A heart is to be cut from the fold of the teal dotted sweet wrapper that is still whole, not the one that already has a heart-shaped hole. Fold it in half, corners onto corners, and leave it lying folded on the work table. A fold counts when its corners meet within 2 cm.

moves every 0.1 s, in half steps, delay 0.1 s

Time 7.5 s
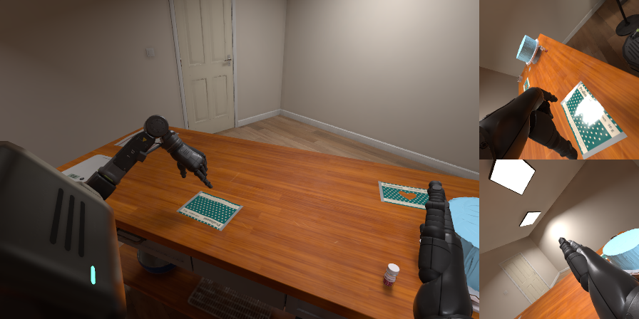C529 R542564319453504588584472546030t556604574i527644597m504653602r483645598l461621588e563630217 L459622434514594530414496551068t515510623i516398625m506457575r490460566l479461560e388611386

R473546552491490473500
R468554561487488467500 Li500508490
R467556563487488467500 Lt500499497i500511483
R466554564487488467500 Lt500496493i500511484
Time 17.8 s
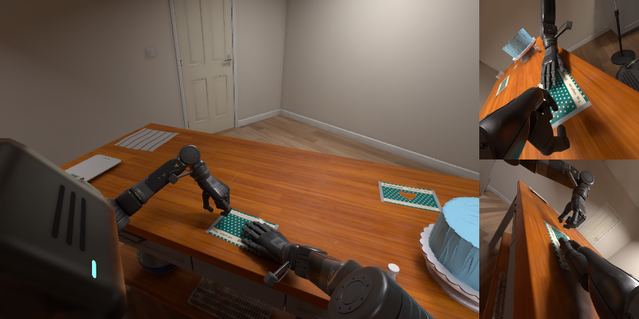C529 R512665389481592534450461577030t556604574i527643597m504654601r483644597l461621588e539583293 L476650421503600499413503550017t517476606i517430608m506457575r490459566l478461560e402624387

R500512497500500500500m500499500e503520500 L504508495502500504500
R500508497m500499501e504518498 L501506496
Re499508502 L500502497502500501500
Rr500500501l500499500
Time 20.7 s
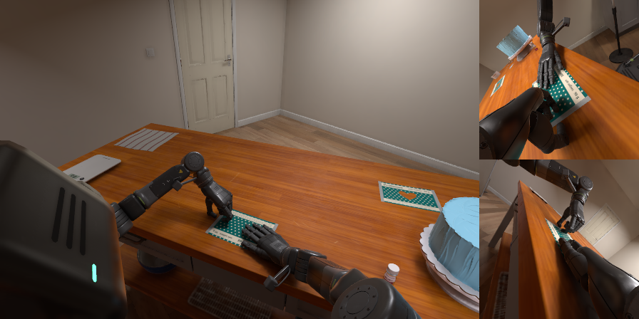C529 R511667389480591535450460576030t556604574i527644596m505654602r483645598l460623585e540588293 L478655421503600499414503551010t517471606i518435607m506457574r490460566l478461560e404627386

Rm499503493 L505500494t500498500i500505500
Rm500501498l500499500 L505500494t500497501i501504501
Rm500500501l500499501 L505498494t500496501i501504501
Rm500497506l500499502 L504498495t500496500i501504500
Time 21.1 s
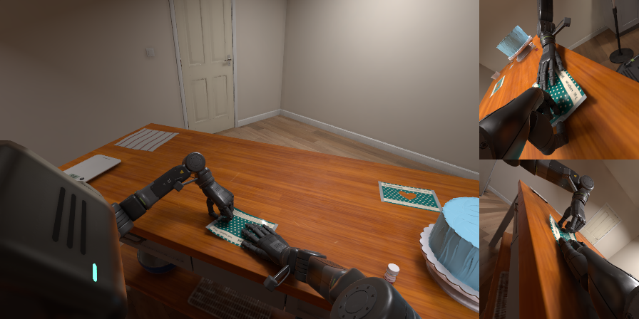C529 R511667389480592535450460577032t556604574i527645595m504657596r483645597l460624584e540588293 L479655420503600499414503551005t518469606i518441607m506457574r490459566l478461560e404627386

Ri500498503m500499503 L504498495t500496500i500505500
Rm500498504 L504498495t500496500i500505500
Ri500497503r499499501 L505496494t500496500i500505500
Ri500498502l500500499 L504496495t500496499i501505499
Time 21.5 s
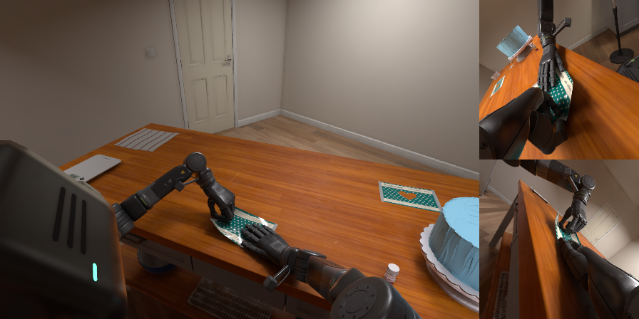C529 R511667389480592535450460577031t556604574i527645595m504655600r483645597l460623585e540587293 L480655420503600499414503551000t518466607i519445608m506457574r490459566l478461560e405627386

Ri500497503 L504494495t500496499i501505498
Ri500497503m500498501r500499501l500500499 L504492495t500496499i501505498
Lt500495499
Ri500497504l500500501 L502492497
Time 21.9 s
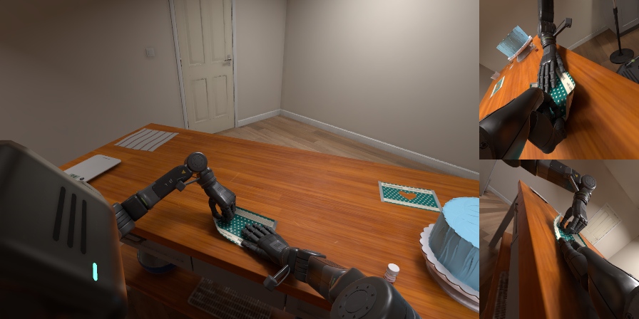C529 R511667389480592535450460577031t556604574i527644596m504655601r482645597l460623584e540587293 L480655419503600499414503551000t518463607i519449608m506457574r490460566l478461560e405627386

L502492497t500499499i500501499
Lt500497498i500504498m500500499r500500499l500499499
Ri500496504m501498502 Lt501495497i501505497m500500497r500500497l501500497
Rl500501499
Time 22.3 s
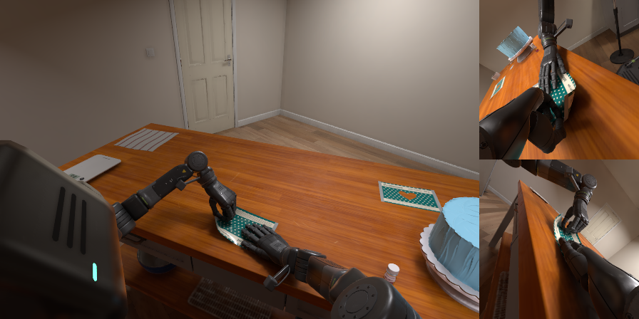C529 R511667389480592535450460577030t556604574i527644596m504654601r482645598l460623585e540587293 L481654419503600499414503551000t517462607i519449608m506457574r490459566l478461559e406627386

Lm500500497r500500497l501499497
Rl500501498 Lm500500497r500500497l501499497
Rm500499502 Lm500500497
Rm500499503 L500496497m500500497r500500497l500500498
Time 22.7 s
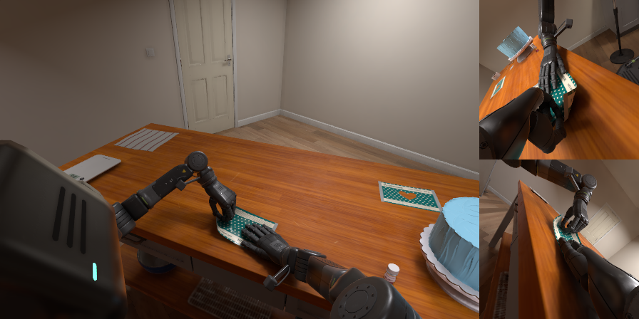C529 R511667389480592535450460577030t556604574i527644596m504653601r482645598l460624584e540587293 L481654419503600499414503551000t518462607i520450608m506457570r490460562l479460556e406627386

Rl500501499 L500492497m500500497l500500498
Ri500496504 L502486497m500500497r500499498l500499498
Rm500499501 L504478498
Rm500498502r500500499l499501498 L506472495500500503500m500499498r500499499l500499499
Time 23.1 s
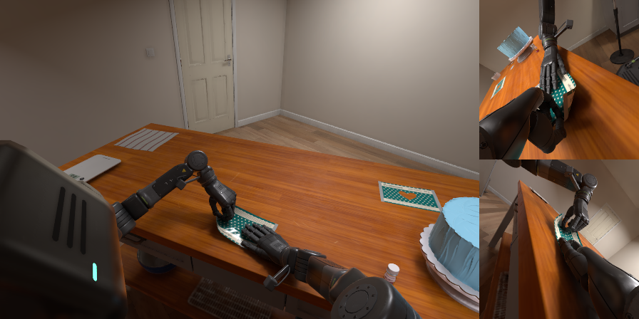C529 R511667389480592535450460577030t556604574i527643597m504654602r482645598l460623585e540587293 L481653419503600499414503551000t518462607i520450608m506457566r490459559l479460553e406626387

Rm500499501 L509464494502500504500r500499499
Rm500498502r500501499 L512462491
Rm500499500l500501499 L517462488
Rm500498501 L518464486
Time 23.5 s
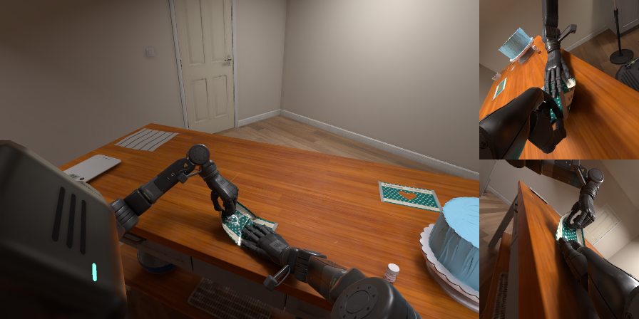C529 R511667389480591535450459577029t556604574i527643597m504653603r482645597l460622586e540588293 L483646418501600500414501551000t518462607i520450608m506456565r490458558l478459552e408624388

Rm500499500 L516472489
Ri500498503m500499499l500501498 L509482492
Rm500500499 L505490494
Rm500499499
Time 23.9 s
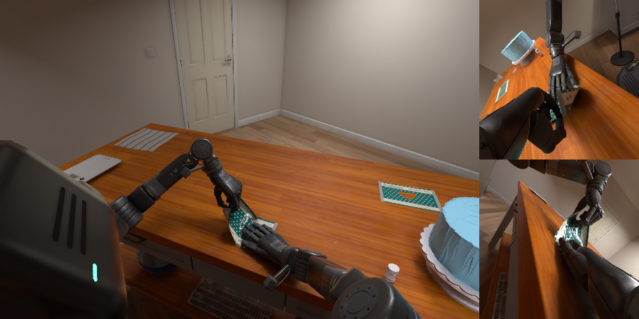C529 R511667389480591535450459576029t556604574i527643597m505653603r482645597l460623585e540588293 L486641416501600500414501551000t518462607i520450608m506456565r490458558l478459552e411623389

Rm500500498l500501499
Rm500501497
Ri500498502m500502496l500502498
Rm500502495l500502498 L500496497
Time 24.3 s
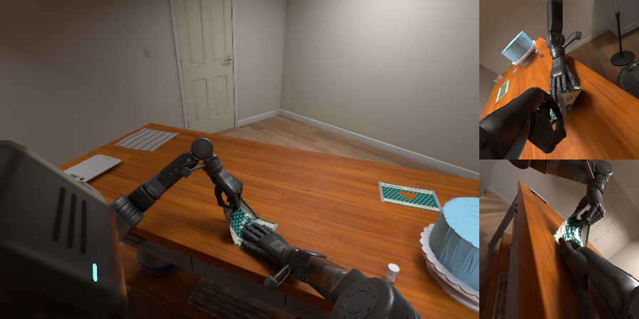C529 R511667389480591535450459576030t556604574i527643597m504653602r482645597l460623586e540588293 L486641416501600500414501551000t518462607i520450608m506456565r490458558l478459552e411623389

Rm500504492 L501492496
Rm500503494 L505486494502500501500
Rm500499502 L510480490
Rm500495507l500499501 L517476488502500504500
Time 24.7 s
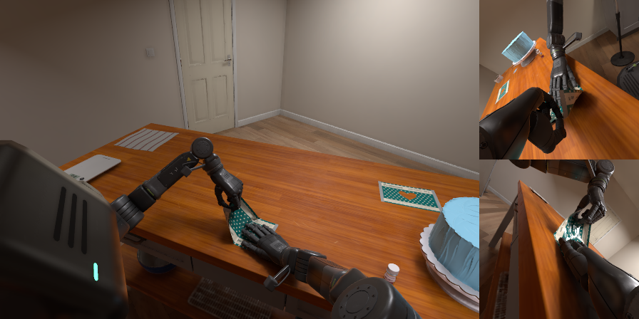C529 R511667389480592535450460577032t556604574i527644596m504657596r482645597l460624584e540588293 L487640416501600500414501551000t518462607i520450608m506456565r490458558l478459552e412622390

Ri500496504m500498504 L520476487504500505500
Rm500499502 L521480486504500505500
Rm500499502 L522482484504500505500
Ri500496505 L519484485504500505500
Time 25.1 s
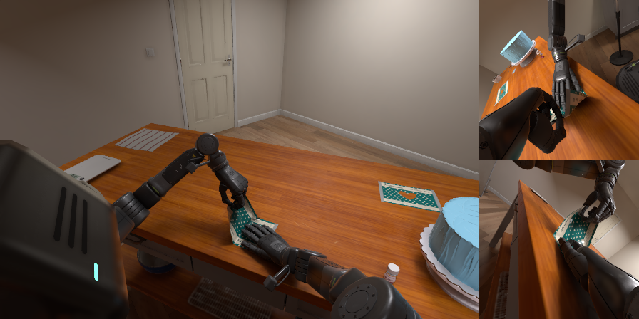C529 R511667389480592535450460577031t556604574i527644596m504655600r482645597l460623585e540587293 L490636414497600502414497551000t518462607i520450608m506456565r490458558l478459552e416621391

L514486488
Rm500498502 L509490492502500501500
Ri500495505
L500496497
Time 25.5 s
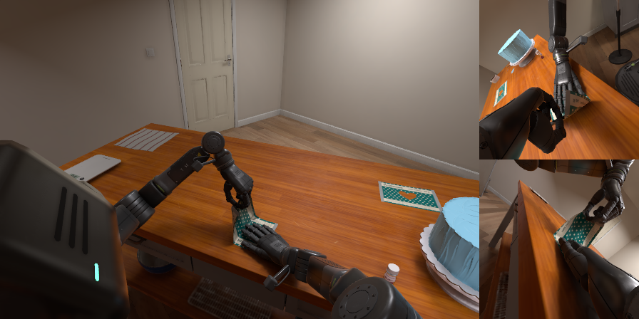C529 R511667389480592535450460577031t556604574i527644596m505655601r482645597l460623585e540587293 L493634412495600503414494551000t518462607i520449608m506456565r490458558l478459552e419620391

Rm500498502
hold
Ri500495505m499498503 L500496497502500501500
L504494495505500506500
L509494492507500513500
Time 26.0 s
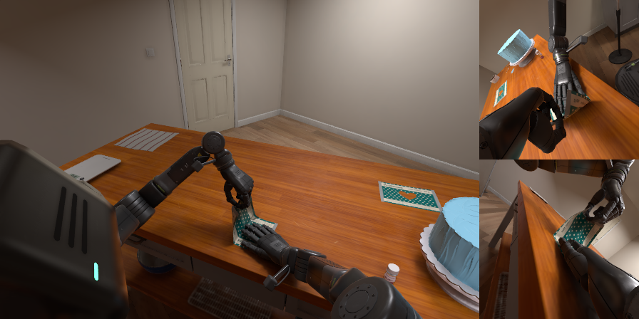C529 R511667389480591535450460577030t556604574i527644596m505654601r482645597l460623585e540587293 L493634412495600504414494551000t518462607i520449608m506456565r490458558l478459552e419620391

Ri500495506 L517494488511500521500e526474509
Rm499497502 L522494484517500528500e533462513
L523494483520500530500e539458512
L527496481520500533500e547462508
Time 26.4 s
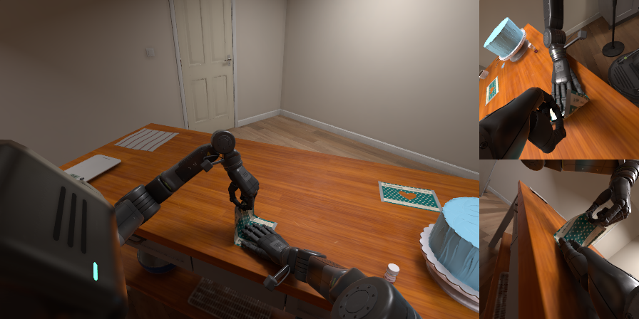C529 R511667389480591535450460577030t556604574i526643597m504654602r482645597l460623585e540587293 L496633410481597511417478550000t518462607i520449608m506456565r490458558l478459552e424615393

Rm500498502 L527498481520500533500e554462506
L530500480520500533500e554466501
Ri501496505 L530504477520500530500e557468498
L530508477518500526500e555468497
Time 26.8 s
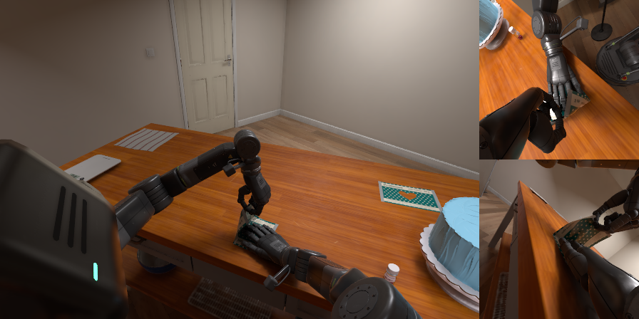C529 R511667389480591535450460577029t556604574i527643597m504653602r482645597l460623585e540587293 L501633408459588525425452545000t518462607i520449608m506456565r490458558l478459552e435607394

L523506483513500520500e541476496
Ri500496504 L514504488507500513500e528484496
Ri500497504m501498503 Lt500496498
Ri500496504 L502498497502502501500
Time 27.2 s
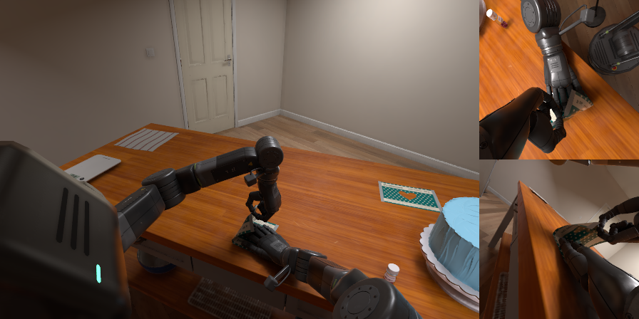C529 R512667389480591535450459577030t556604574i527644597m504653602r482645597l460623585e540588293 L505635405446578532434437540000t518461606i520450608m506456565r490458558l478459552e444603394

hold
L500498497
Rm500498502
hold
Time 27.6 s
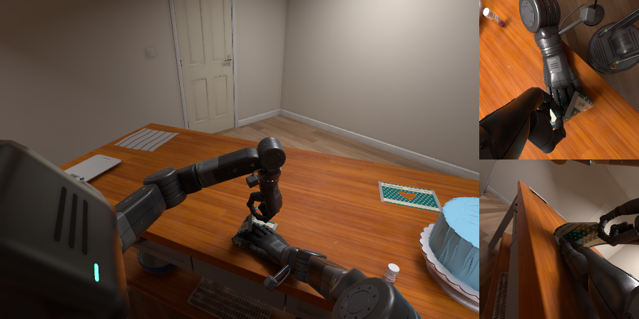C529 R511667389480591535450459577030t556604574i527643597m504653602r482645597l460623585e540587293 L505635405445577533434436540000t517462607i520451608m506456565r490458558l478459552e445602393

hold
hold
hold
Ri500496504
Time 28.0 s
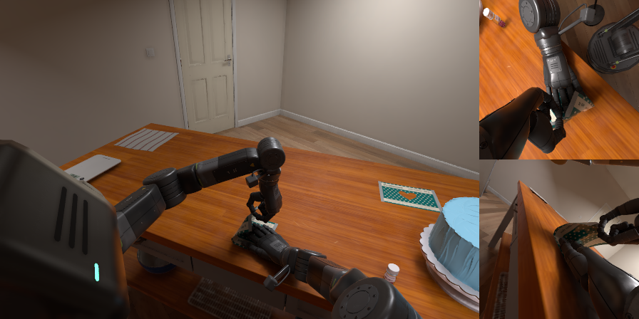C529 R511667389480591535450460577030t556604574i527643597m504653602r482645597l460623585e540587293 L505635405446577533434436540000t517462607i520451608m506456565r490458558l478459552e444602393

hold
hold
hold
hold
